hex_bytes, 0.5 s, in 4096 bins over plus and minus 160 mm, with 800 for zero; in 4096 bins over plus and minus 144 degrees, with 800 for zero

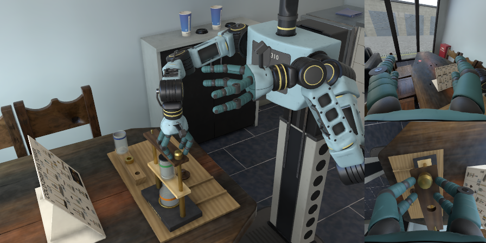R -60 676 948, 0 100 0, -93 0 -37, 36, tips 19 -26 131, 19 26 131, -19 25 131, -19 -25 131. L 49 347 723, -99 7 -11, -11 -2 99, 112, tips 19 66 131, 19 -66 131, -19 -66 131, -19 66 131. Base. Camera 992, -3 51 86, 100 6 0

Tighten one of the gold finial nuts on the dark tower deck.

8878DD7FB801802477AE8800800800800800800800800800800800800800800800800800800000800800800800800800800800800800800800800800800
